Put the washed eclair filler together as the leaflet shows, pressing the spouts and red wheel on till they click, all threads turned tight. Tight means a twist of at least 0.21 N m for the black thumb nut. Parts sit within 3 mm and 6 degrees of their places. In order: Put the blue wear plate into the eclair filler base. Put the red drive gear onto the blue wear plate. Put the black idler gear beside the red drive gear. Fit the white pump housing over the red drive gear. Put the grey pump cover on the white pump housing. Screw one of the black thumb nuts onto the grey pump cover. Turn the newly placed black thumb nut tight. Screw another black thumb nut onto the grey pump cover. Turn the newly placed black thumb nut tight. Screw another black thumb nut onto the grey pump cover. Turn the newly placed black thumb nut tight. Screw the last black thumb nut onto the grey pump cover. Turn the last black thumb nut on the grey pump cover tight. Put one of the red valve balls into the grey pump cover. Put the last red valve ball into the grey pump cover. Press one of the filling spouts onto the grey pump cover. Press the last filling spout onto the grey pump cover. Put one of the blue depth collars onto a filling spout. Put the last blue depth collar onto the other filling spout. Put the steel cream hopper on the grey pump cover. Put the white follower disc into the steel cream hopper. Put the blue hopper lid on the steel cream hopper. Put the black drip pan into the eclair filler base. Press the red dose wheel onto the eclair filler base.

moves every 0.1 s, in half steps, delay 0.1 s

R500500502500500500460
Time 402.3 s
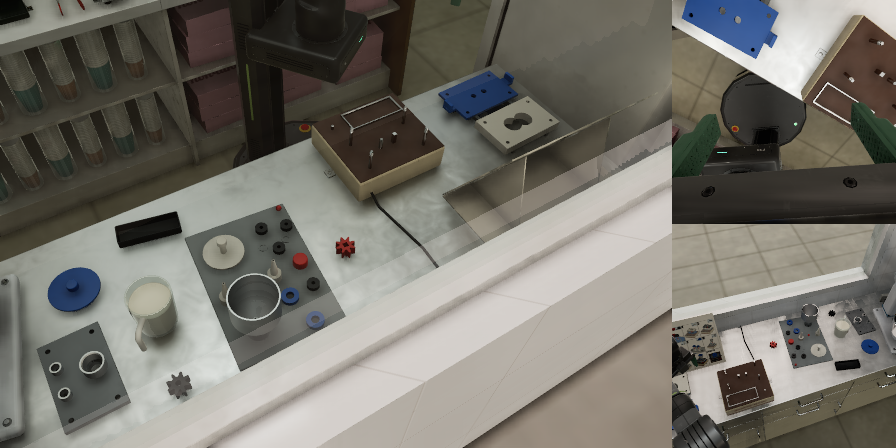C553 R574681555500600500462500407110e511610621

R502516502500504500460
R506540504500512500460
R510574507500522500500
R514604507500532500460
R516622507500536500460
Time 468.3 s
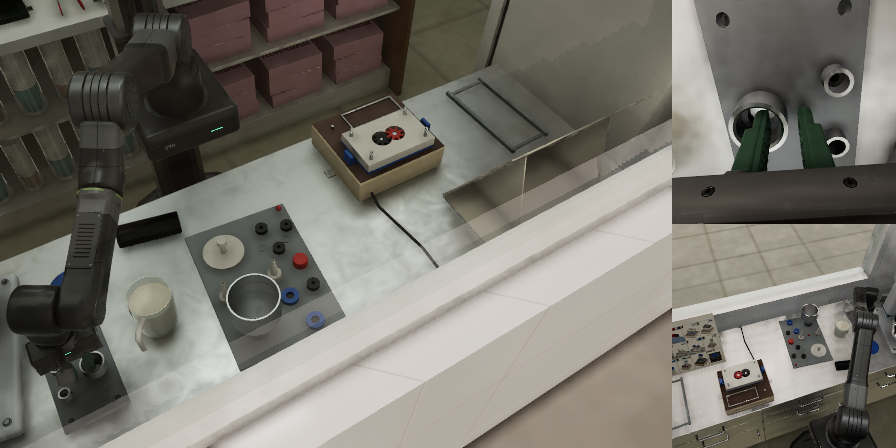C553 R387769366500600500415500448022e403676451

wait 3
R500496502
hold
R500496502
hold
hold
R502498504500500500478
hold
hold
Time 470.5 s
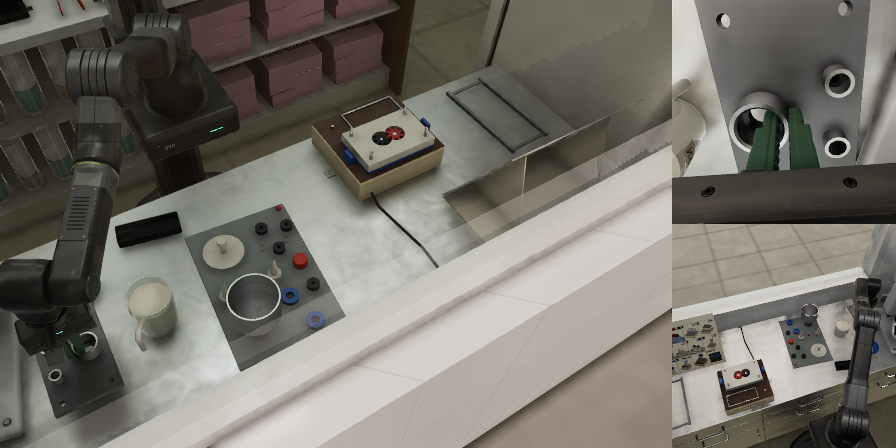C553 R390749368500600501413500450007e404665456

R550408550500516500500
R562420557500518500500
R566430563500518500500
R571440569500520500500
R573448572500522500500
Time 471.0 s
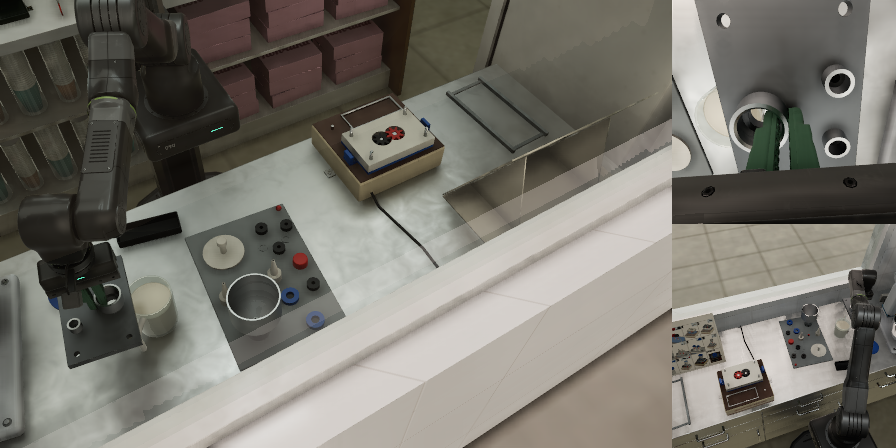C553 R402729380500600500408500462007e411644471

R577456574500522500500
R577462574500522500500
R579468576500522500500
R579472576500522500500
R580476578500524500500
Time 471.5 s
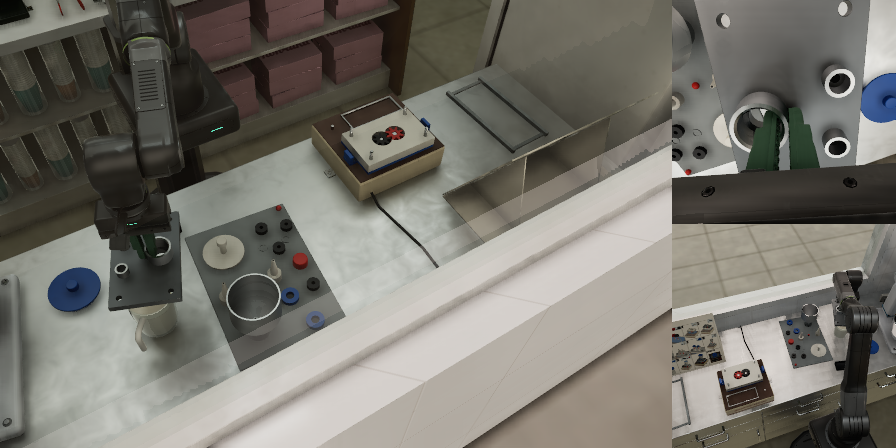C553 R425717401500600500401500484007e418629489

R580480578500524500500
R580484578500522500500
R581486576500522500500
R581490576500524500500
R580492578500524500500
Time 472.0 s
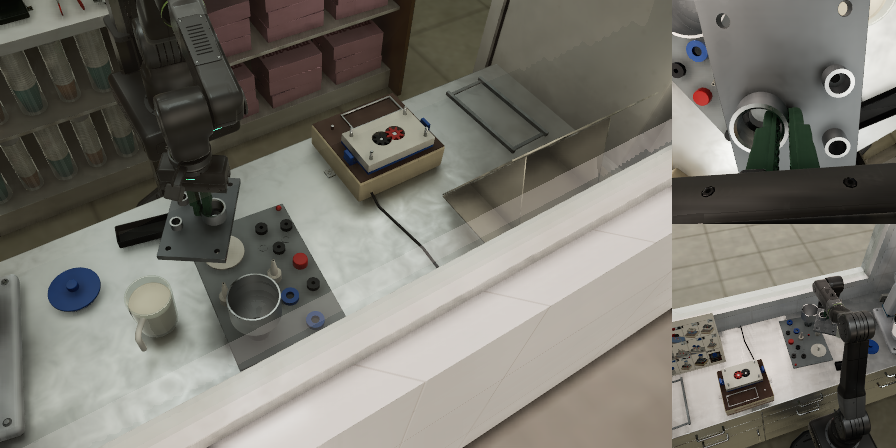C553 R444714420500600500400500504007e425621505

R578494578500524500500
R578496578500522500500
R579498576500522500500
R579500576502524500500
R578502578502524500500
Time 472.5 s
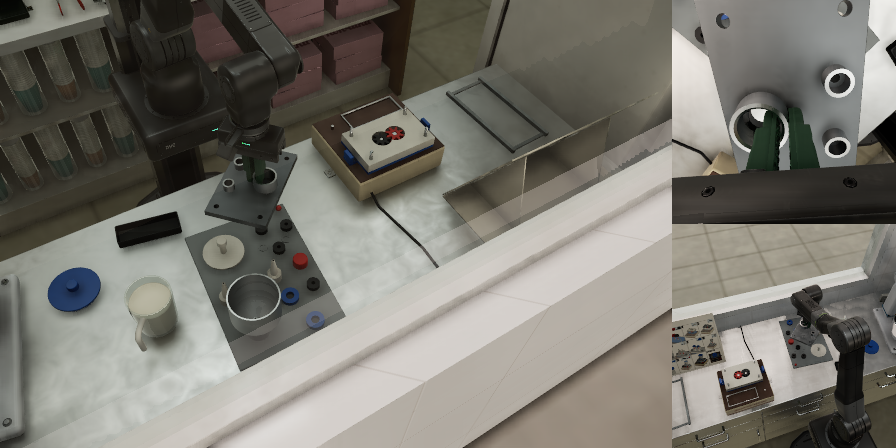C553 R469714442499600499404500529007e430617518

R579504576500522500500
R579506576500522500500
R579508576500524500500
R579510576500524500500
R577510576500522498500
